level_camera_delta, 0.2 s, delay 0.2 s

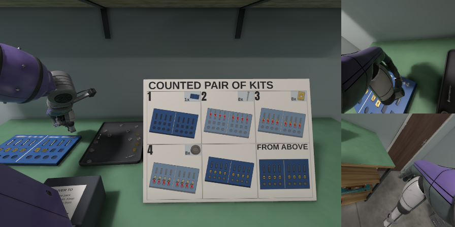R 424 130 -230, 12 98 12, 69 -17 70, 96, tips 15 -12 123, 21 106 124, 4 106 125, -13 107 122. L -372 323 505, -2 100 3, 76 3 -65, 1, tips 18 -34 107, 19 -55 108, 7 -44 65, -10 -42 58. Base. Head 45 27. Camera 369, 0 45 89, 100 0 0

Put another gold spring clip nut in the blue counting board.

R500500500t500500500i500500500m500500500r500500500 L478509439499430500499t500497498i501504498m500500500r500500500 B500500500
